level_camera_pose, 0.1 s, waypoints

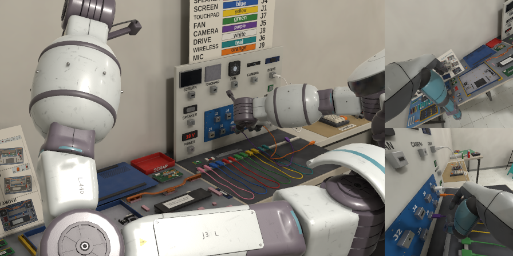R 213 800 1953, -31 76 58, 87 -3 50, 9, tips 23 38 132, 26 79 136, 9 55 84. L -240 404 1096, 0 100 0, 63 0 -78, 119, tips 21 14 152, 30 -130 154, 6 -130 154. Base. Camera 887, 1 38 93, 100 -1 0
R553700738469576558587497550009t500500500i500500500m500500500 L440601524500600500563500422119t500500500i500500500m500500500 B500500500

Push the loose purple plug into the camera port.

R558698733469576557586496551008t501501501i500499500m500499507
